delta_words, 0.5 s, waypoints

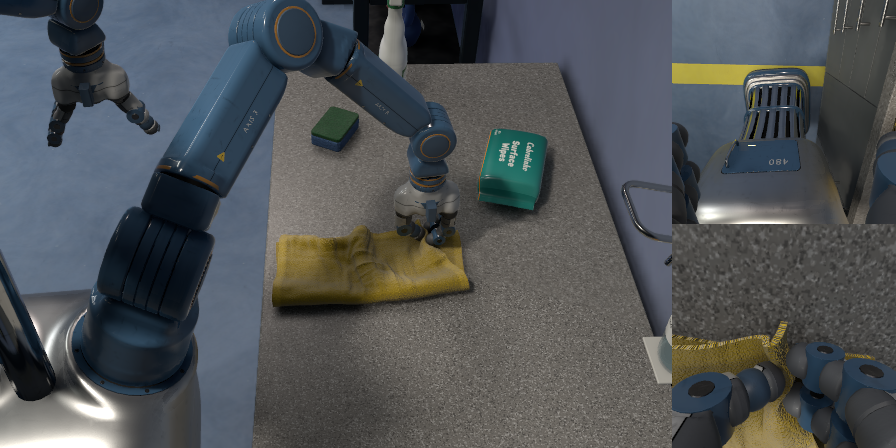R 145 1009 986, 3 100 0, 99 -3 10, 0, tips 0 -11 112, 15 11 114, -15 10 115. L -364 776 986, 0 100 0, 100 0 10, 115, tips 0 72 116, 15 -71 117, -15 -71 117. Camera 1036, -1 71 71, 100 1 0

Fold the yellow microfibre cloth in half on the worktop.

R right 10 up 22 near 6 cw 3 tipleft 3t500504498i500497499m500496498 L right 0
